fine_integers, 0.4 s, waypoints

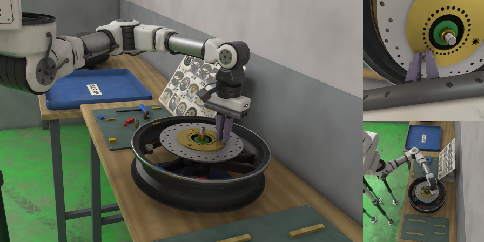R 709 -76 137, 1 0 -100, -46 89 -1, 11. Base. Camera 249 -801 541, 38 83 -40, 92 -38 8
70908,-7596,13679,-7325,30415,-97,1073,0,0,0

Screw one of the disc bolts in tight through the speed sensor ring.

71108,-7600,13478,-7253,30436,-104,0,7,0,0
